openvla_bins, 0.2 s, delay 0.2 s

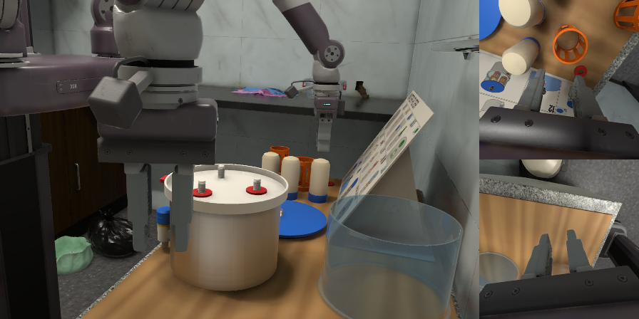R -71 68 384, -4 96 26, -100 -3 -5, 26. L 210 -38 1056, -1 97 26, 12 -25 96, 43. Base. Camera 375, 4 -96 -27

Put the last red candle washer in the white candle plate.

128 128 128 128 128 128 69 135 151 147 128 133 128 115 128 128 128
